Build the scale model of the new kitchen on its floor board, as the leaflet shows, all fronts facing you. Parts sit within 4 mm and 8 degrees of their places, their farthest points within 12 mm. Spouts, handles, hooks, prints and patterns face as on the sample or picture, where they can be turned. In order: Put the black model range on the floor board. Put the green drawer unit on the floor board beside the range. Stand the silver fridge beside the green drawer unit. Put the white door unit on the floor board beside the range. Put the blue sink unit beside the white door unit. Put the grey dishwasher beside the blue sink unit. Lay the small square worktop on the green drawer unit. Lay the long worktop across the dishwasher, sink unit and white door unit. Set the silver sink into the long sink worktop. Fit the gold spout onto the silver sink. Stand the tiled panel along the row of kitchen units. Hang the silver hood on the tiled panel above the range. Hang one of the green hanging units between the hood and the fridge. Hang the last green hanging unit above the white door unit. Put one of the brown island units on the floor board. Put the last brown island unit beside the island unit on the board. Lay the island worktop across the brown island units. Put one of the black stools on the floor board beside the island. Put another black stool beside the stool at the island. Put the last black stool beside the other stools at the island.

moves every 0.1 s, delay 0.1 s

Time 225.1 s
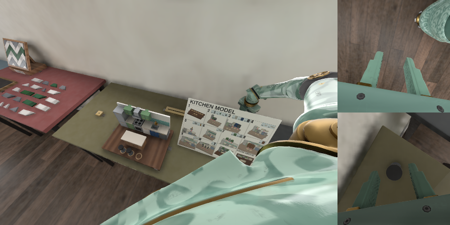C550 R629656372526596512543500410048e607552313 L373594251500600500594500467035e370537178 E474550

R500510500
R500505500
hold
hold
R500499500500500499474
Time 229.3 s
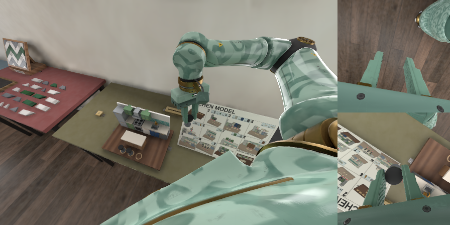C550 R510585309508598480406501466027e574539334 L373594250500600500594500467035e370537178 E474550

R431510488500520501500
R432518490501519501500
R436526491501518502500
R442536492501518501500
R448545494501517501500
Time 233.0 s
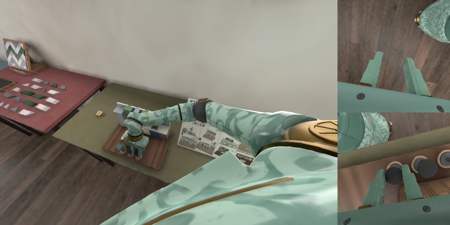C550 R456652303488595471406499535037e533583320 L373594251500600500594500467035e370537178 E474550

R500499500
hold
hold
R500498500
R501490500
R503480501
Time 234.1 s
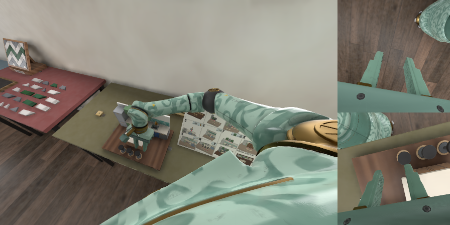C550 R469634307488595472406498535036e551573329 L373594251500600500594500467035e370537178 E474550

R561472520
R562474520
R562477521
R564478522
R563479521
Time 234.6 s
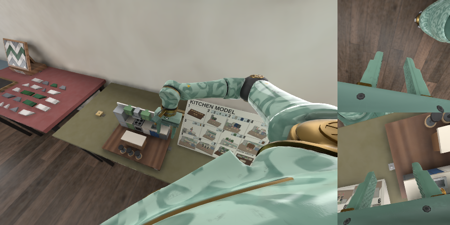C550 R501620318487595472406498535060e583560327 L373594251500600500594500467035e370537178 E474550

R561480520
R555482519
R542488514
R527494509
R513498505
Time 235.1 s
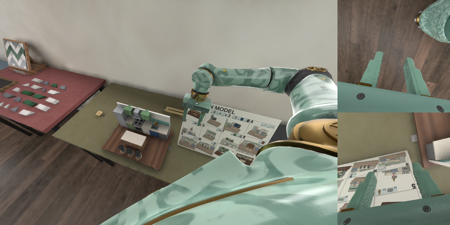C550 R529611327488595471406498535060e603550317 L373594251500600500594500467035e370537178 E474550

R505499502
hold
hold
hold
hold
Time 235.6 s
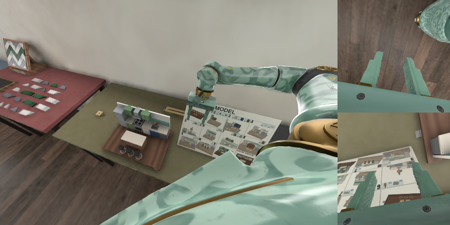C550 R530611328488595471406499535060e604550316 L373594251500600500594500467035e370537178 E474550

hold
hold
hold
hold
hold
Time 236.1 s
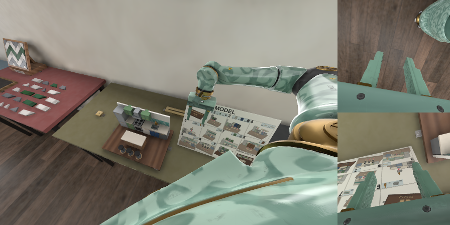C550 R530611328488595471406499535060e604550316 L373594251500600500594500467035e370537178 E474550

done
